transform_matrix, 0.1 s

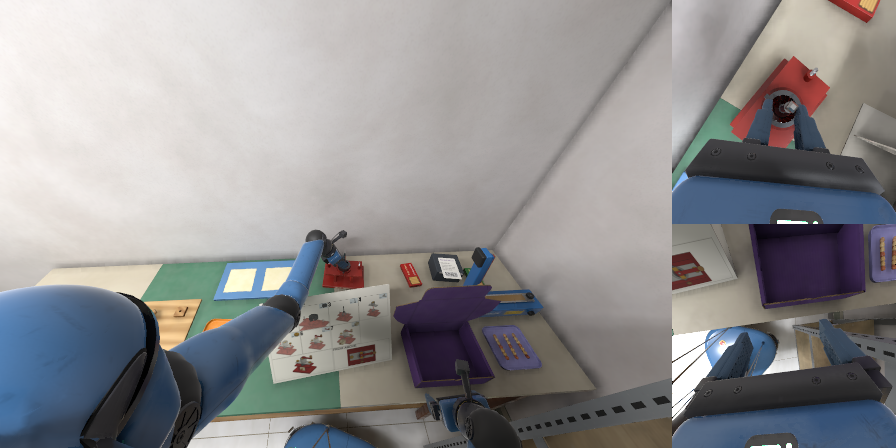R 318 -216 1039, 41 0 -91, 38 -91 17, 94. L 706 190 974, 35 -37 -86, -73 -69 0, 32. Base. Camera 109 26 1764, 70 23 -67, 31 -95 0
right matrix: 0.829 0.381 0.409 0.318 0.419 -0.908 -0.004 -0.216 0.370 0.175 -0.913 1.039; gripper: 0.094
left matrix: 0.591 -0.728 0.348 0.706 -0.628 -0.686 -0.367 0.190 0.506 -0.002 -0.862 0.974; gripper: 0.032
base: 0.000 0.000 0.000

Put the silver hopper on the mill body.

right matrix: 0.830 0.381 0.409 0.318 0.419 -0.908 -0.004 -0.215 0.369 0.175 -0.913 1.039
left matrix: 0.591 -0.728 0.348 0.706 -0.629 -0.686 -0.367 0.190 0.506 -0.002 -0.863 0.974; gripper: 0.035
